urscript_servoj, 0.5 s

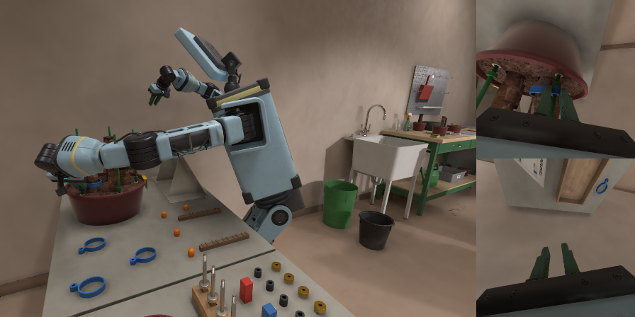R joints 140 55 -93 104 70 -99 -102, 559 -370 1206, 52 -37 -77, 58 81 0, 24. L joints 99 36 -83 48 -52 72 -83, 651 238 924, 7 -71 -71, 100 9 1, 17. Torso joints 442. Base. Camera 56 1169 1301, 0 -97 -25, -100 -1 4
servoj([2.4454, 0.9539, -1.6220, 1.8142, 1.2249, -1.7340, -1.7751]) # right
rq_move(200) # right
servoj([1.7336, 0.6227, -1.4498, 0.8426, -0.9117, 1.2553, -1.4550]) # left
rq_move(216) # left
set_torso([0.442])
set_base([0.000, 0.000, 0.0000])

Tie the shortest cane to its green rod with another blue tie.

servoj([1.7312, 0.6278, -1.4509, 0.8526, -0.9139, 1.2508, -1.4509]) # left
rq_move(177) # left
set_base([0.000, 0.000, 0.0002])
